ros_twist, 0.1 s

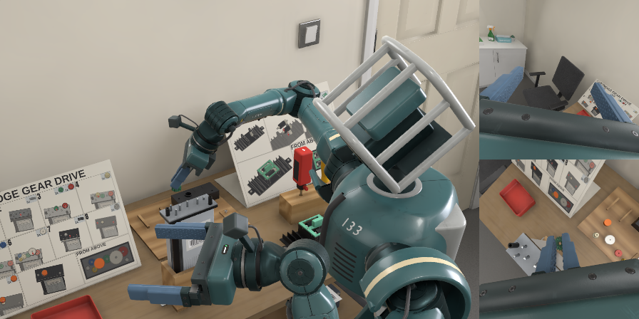R 437 -359 301, 54 -7 -84, -12 -99 1, 11. L 474 295 598, 95 -30 -11, -30 -95 6, 110. Base. Camera 430 1009 1184, -9 -85 -52, -99 11 0

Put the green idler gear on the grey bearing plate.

right_twist: {linear: {x: -0.069, y: 0.138, z: 0.021}, angular: {x: 0.09, y: 0.01, z: 0.07}}
right_gripper: {position: 0.000}
left_twist: {linear: {x: 0.000, y: 0.000, z: 0.000}, angular: {x: 0.00, y: 0.00, z: 0.00}}
left_gripper: {position: 0.110}
cmd_vel: {linear: {x: 0.000, y: 0.000}, angular: {z: 0.00}}
